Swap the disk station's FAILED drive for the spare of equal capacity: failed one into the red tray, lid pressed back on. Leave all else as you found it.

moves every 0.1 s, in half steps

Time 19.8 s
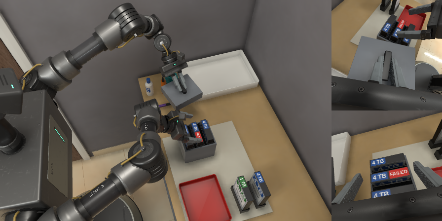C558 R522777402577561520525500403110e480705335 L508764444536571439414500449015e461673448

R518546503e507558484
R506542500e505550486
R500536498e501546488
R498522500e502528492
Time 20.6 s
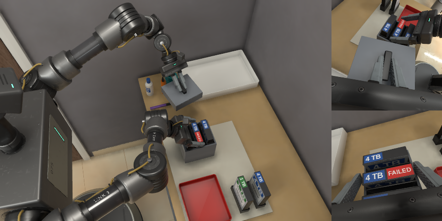C558 R524787403577561520525500403106e480717332 L508764444536571439414500449015e461673448

R500500500500500500460
R500500502500500500490
R500500502500500500490
R500500502500500500490
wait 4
R498490502
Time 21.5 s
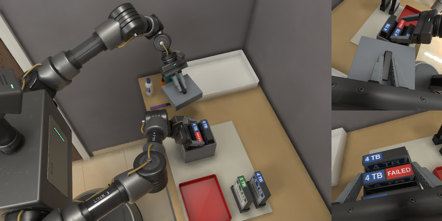C558 R524787402577561520525500403101e480717332 L508764444536571439414500449015e461673448

R498480502e508502492
R498454502e511496487
R498426502
R498396500
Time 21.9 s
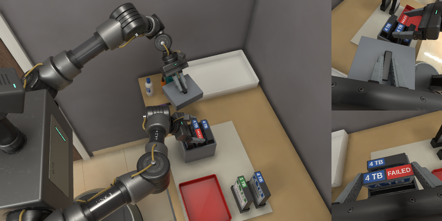C558 R524779403576562519525499403102e482716331 L508764444536571439414500449015e461673448

R498394500
R500388500e506430504
R500390500e502424504
R500400500e496418504
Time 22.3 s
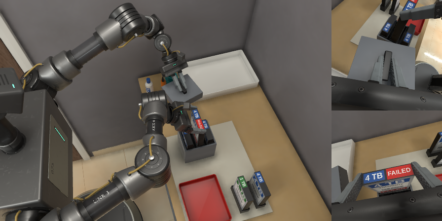C558 R524758403576561520525499403102e483704331 L508764444536571439414500449015e461673448

R498420498e492422504
R498450498e492444504
R498478498
hold
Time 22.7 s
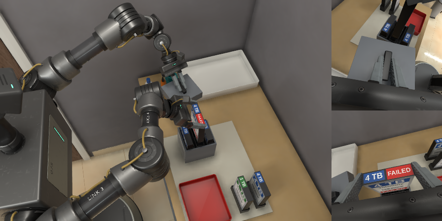C558 R524751403577561520525500403101e482693331 L508764444536571439414500449015e461673448

hold
hold
R503494482e507486486
R508494462e517474471
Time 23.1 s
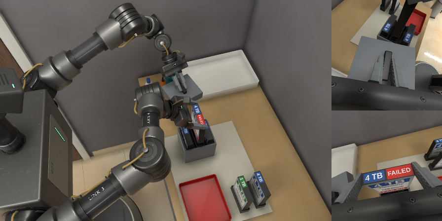C558 R525751401577561520525500403101e482693331 L508764444536571439414500449015e461673448

R517494431e526454451
R524498409500500500500e529438435
R529500390e532438420
R528504384e536460412
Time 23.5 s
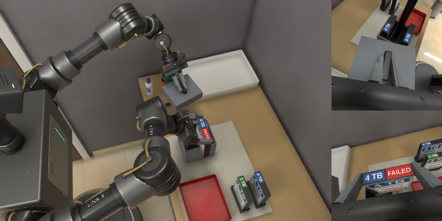C558 R529751384577561520526500403101e487683319 L508764444536571439414500449015e461673448

R522514385e539488404
R519526387e537506404
R515540391e534518406
R511550393e528524413
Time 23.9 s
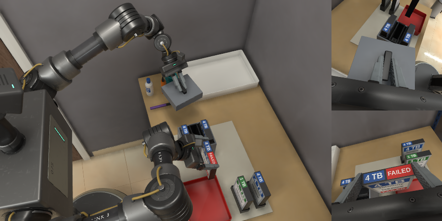C558 R533757362577561520526500403101e495683300 L508764444536571439414500449015e461673448

R509554395
R507556400
R506564412
R504574426498500502500
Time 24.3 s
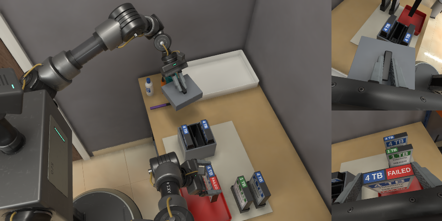C558 R534770343577561520525500403101e499690282 L508764444536571439414500449015e461673448

R504582454
R501582480e505558480
R498566496e502544498
R496544502e500528504
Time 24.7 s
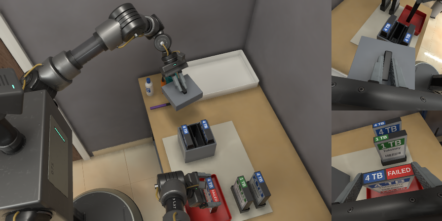C558 R535785339576562520525499403101e499701276 L508764444536571439414500449015e461673448

R496528502
R496520500
R498512498
hold
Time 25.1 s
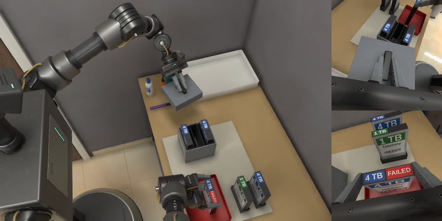C558 R535789339576562520526500403101e499705276 L508764444536571439414500449015e461673448

hold
hold
R500502500500500500510
hold
hold
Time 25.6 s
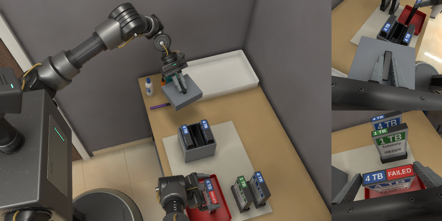C558 R535789339576562520526500403110e499705276 L508764444536571439414500449015e461673448

R500500500
R500492500
R500476500
R502458500
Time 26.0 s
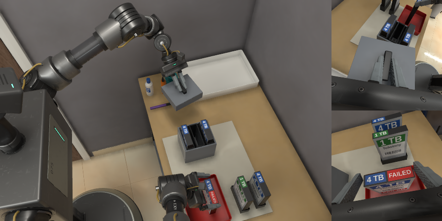C558 R535786339576562520526500403110e499704276 L508764444536571439414500449015e461673448

R506444500
R522448503
R546462506500502498500
R572484509e498484494
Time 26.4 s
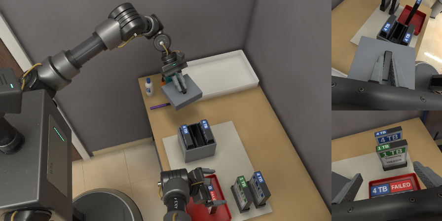C558 R541778340577561519525499403110e499698274 L508764444536571439414500449015e461673448

R595496511e500494498
R605502513e500502504
R607502513502498498500e502510510
R603502513e503514520
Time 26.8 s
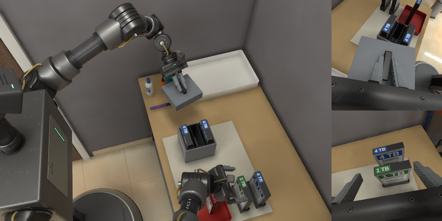C558 R561778342577561520525500403110e499698275 L508764444536571439414500449015e461673448

R599502513
R583502512
R562502507
R538502504
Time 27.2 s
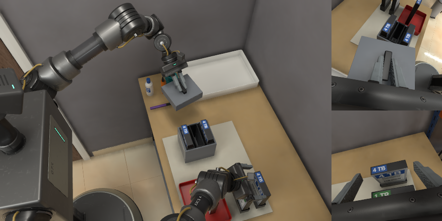C558 R576778344577561520525500403110e499701280 L508764444536571439414500449015e460673448

hold
hold
hold
hold
hold
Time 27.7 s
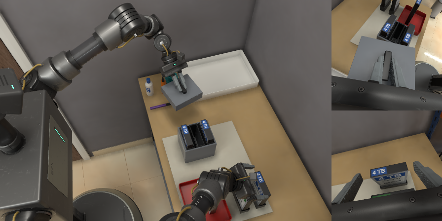C558 R577778344577560520525500403110e499702281 L508764444536571439414500449015e460673448

R512504503
R524512507
R533522510
R535528510
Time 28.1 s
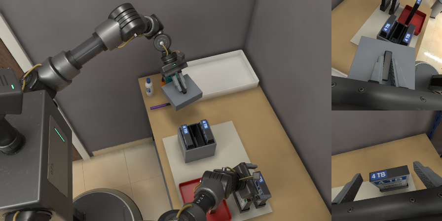C558 R581781345577560520525500403110e499705285 L508764444536571439414500449015e460673448

R524534507
R512536503
R502534500
R500530500
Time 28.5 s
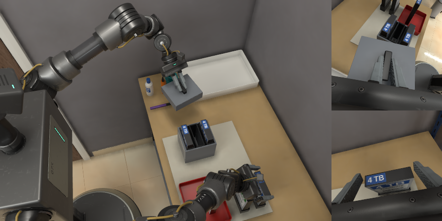C558 R585787346577561520525500403110e498712289 L508764444536571439414500449015e460673448

R500518500
hold
hold
R498498498500500500460
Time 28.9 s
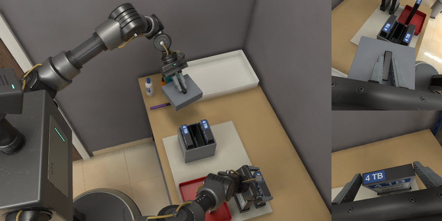C558 R585790346577560520525500403110e498714289 L508764444536571439414500449015e460673448

R498498498500500500460
R500500498500500500460
R500500500500500500460
R500500500500500498490
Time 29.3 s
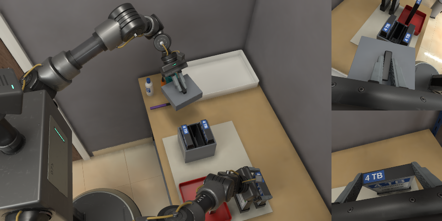C558 R584790346577560520525500403101e498713289 L508764444536571439414500449015e460673448

R500500500500500498490
R500500500500500500490
hold
hold
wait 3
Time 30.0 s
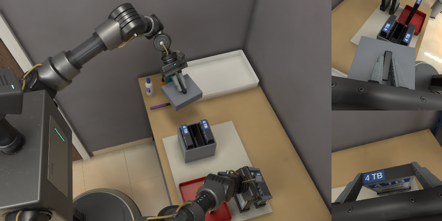C558 R584790346577560520525500403101e498713289 L508764444536571439414500449015e460673448

R500482500
R500462500
R502428502
R496404506
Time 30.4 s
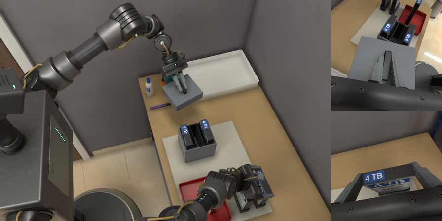C558 R585782346577561520525500403101e499709288 L509764444536571439414500449015e460673448

R491388522
R486388539
R481392553
R475394561
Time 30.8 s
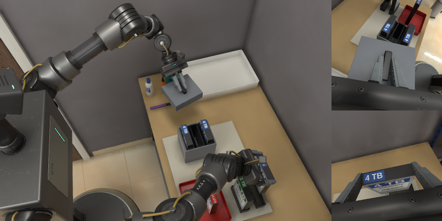C558 R582762354577561520525500403101e498696289 L508764444536571439414500449015e460673448

R459406568
R441420571
R423444574
R411464572e482466549
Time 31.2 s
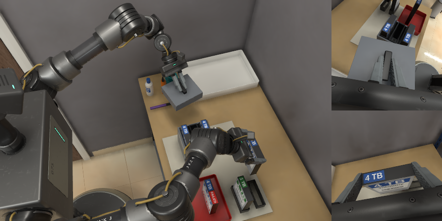C558 R571748368577561520525500403101e496687297 L508764444536571439414500449015e460673448

R405480573
R403486571
R401488571
R399488571
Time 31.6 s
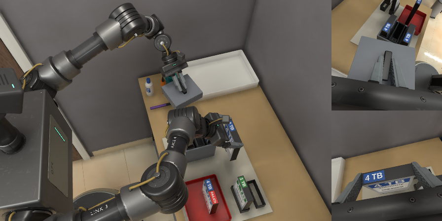C558 R552746382577561520525500403101e492683308 L508764444536571439414500449015e461673448

R399486571
R399488571
R401490569 L498498500
R407494565
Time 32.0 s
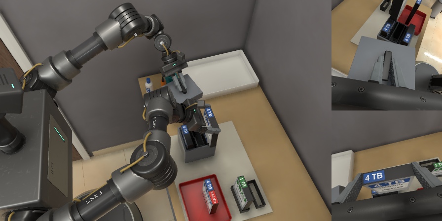C558 R534744396577561520525500403101e485682323 L508764444536571439414500449015e461673448

R424510552
R446528537
R471542517
R488540507
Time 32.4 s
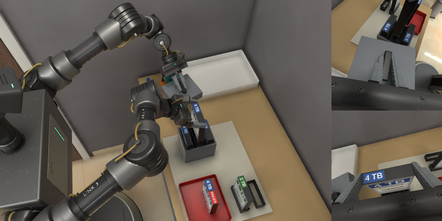C558 R524750403577560520525500403101e480686333 L508764444536571439414500449015e461673448

R498526498
R498508498
hold
hold
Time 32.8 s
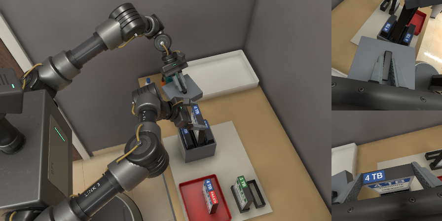C558 R524753403577561520525500403101e480688333 L508764444536571439414500449015e461673448

hold
hold
hold
hold
hold
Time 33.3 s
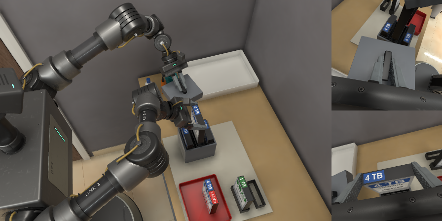C558 R524753403577561520525500403101e480688333 L508764444536571439414500449015e461673448

R496506496
R496518496500498498500
R498528496
R500530498
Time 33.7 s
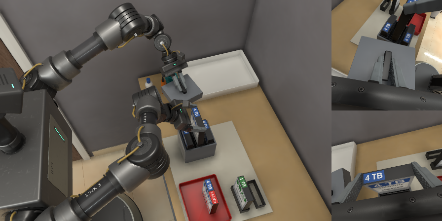C558 R524757402577560521526500404102e480690333 L508764444536571439414500449015e461673448

R498542498e498522506
R496560498500500500500
R498572498
R498580498e504572498
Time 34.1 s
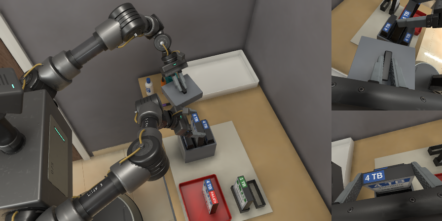C558 R524769402577560521526500403102e480697334 L508764444536571439414500449015e461673448

R498584498e507592488
R498580498e507592484
R498564498e503570486
R498548498e501556486
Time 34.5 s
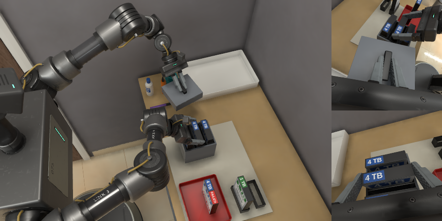C558 R524784402577560521526500403102e481714332 L508764444536571439414500449015e461673448

R496534498e501542488
R496528498e503534488
R496526498e500528492
R498532498e500526492
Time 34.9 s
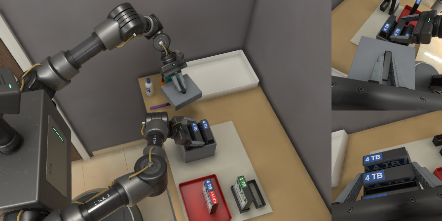C558 R524787402579558521525500403102e481720330 L507764443536571439414500449015e461673448

R498534498
hold
hold
hold
R498522498
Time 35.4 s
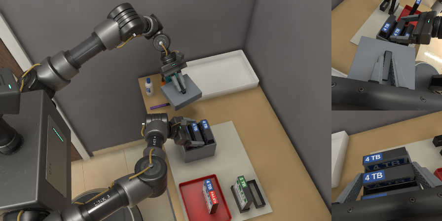C558 R524787402579557521525500403102e481721330 L507764443536571439414500449015e461673448

R498512498e504510492
R498500498e506508490
R496492496e506504490
R496490496e504498494
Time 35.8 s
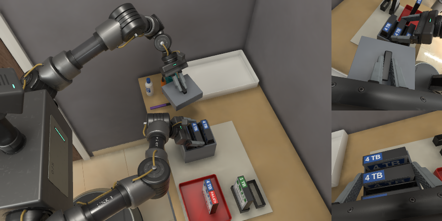C558 R524787402578559521525500403102e482722329 L508765444536571439414500449015e460673448

Re504494496
hold
hold
hold
R496492498
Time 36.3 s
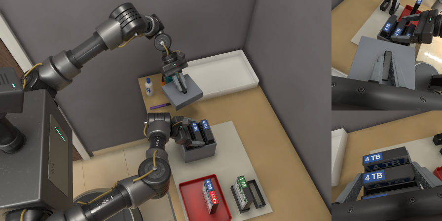C558 R524787402577560520526500403101e482722328 L508764444536571439414500449015e460673448

R498498498500498500510
R498500498
hold
R498500498
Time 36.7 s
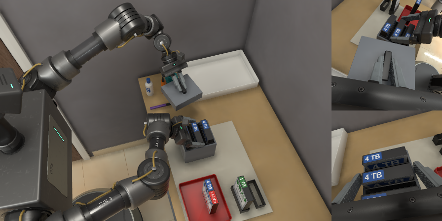C558 R524787402577560521526500403110e482722328 L508764444536571439414500449015e461673448

R500498500
R498484500
R498468498
R500446494
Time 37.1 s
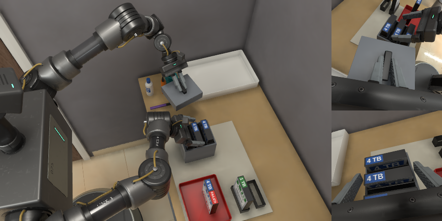C558 R524784402577560521526500404110e482721328 L508764444536571439414500449015e461673448

R505436484 L500498496
R512442463 L505498482500504500500
R521460437 L512500463500508500500
R530474414 L523500435500512500500
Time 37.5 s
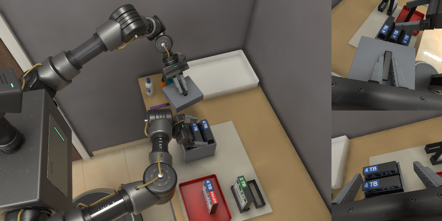C558 R526773394577560521527500404110e487716322 L509764440534571438412500452015e462673447

R535480400 L532500410500516500500
R535482396e544466412 L535500394500518500500
R535482396e538438416 L537500388500520500500
R533482396e532418418 L537500388500520498500
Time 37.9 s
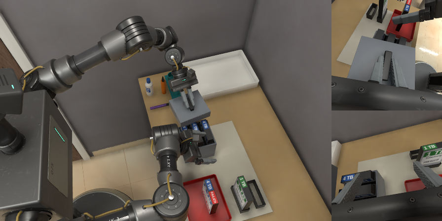C558 R533769374577560521527500404110e495710305 L516765419526571434407500463015e467674434

R533482396e524436409 L535500390500520498500
R531484400e521460405 L531502402500518498500
R530486410e514478407 L526508421500514500500
R523488431e510490425 L518518449498508500500
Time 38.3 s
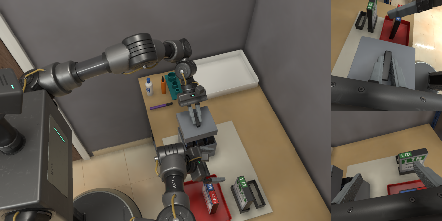C558 R539766355577560521526500404110e499701287 L522766401519571432404500474015e472679420

R516492453e503492446 L507528478498504500500
R507496480e503496474 L500522496
R502496494e500498490
L500500502
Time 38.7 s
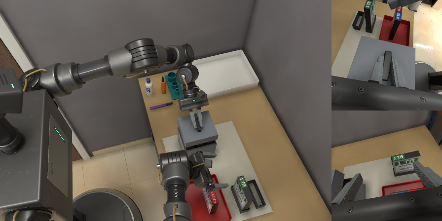C558 R540766351577560521526500404110e499700279 L522770400518570431403500475015e473683418

hold
hold
L500512500502500500500
L500526500
